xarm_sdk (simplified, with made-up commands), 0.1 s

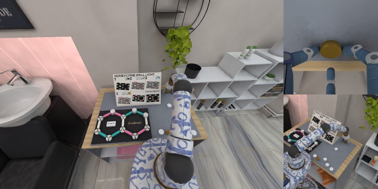R 728 -179 29, 35 0 -94, 46 87 17, 53, tips 0 -35 146, 30 17 146, -30 17 147. Base. Head -4 47. Camera 19 145 748, 68 -5 -73, -7 -100 0
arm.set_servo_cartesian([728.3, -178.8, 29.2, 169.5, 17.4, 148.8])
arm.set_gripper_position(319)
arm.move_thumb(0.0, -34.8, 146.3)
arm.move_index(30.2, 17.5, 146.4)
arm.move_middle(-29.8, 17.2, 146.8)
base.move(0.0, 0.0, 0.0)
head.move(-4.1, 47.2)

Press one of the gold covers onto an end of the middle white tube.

arm.set_servo_cartesian([728.6, -178.5, 28.6, 169.4, 17.4, 148.7])
arm.set_gripper_position(273)
arm.move_thumb(0.0, -30.7, 145.3)
arm.move_index(23.7, 14.0, 144.9)
arm.move_middle(-23.3, 13.7, 144.8)
base.move(0.0, 0.1, 0.0)
head.move(-4.2, 47.1)
